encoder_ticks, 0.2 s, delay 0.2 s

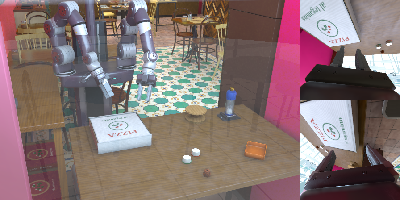R joints -38 -18 56 121 -4 -12 -53, 318 13 969, 42 34 -84, -90 1 -44, 94. L joints 6 19 16 118 -86 -22 50, 488 153 997, 48 -33 -81, 57 82 0, 36. Torso joints 721. Base. Camera 1843 -315 1610, -86 32 -40, 34 94 1
1621,1845,2690,3420,2007,1912,1449,94,2122,2259,2234,3394,1067,1795,2622,36,721,0,0,2048

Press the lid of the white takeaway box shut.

1621,1846,2692,3418,2011,1911,1446,94,2135,2202,2281,3429,1148,1805,2559,36,721,0,0,2048
